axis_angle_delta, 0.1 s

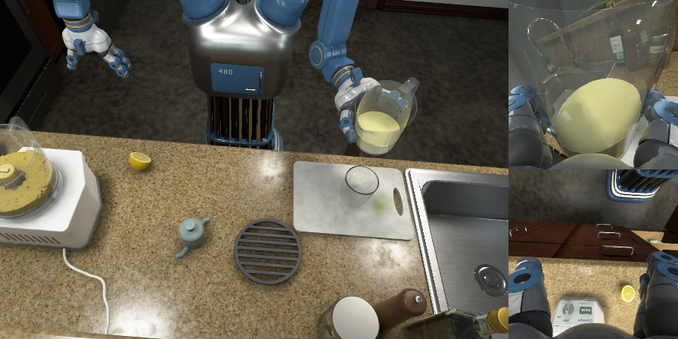R 379 -350 632, 0 0 -100, 0 100 0, 115, tips 0 -72 116, 15 70 117, -15 70 117. L 534 351 667, 86 49 -15, 44 -85 -30, 102, tips 0 63 116, 15 -62 118, -16 -60 118. Camera 1063 86 1238, -55 0 -84, -7 100 4

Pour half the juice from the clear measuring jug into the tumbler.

right position: 0.0 0.0 0.0
left position: -0.3 4.7 0.1; rotation: 0.72 0.68 -0.13 6.2; gripper: 8.7; thumb: 0.0 -2.3 0.2; index: 0.2 1.8 0.2; middle: 0.2 1.9 0.1
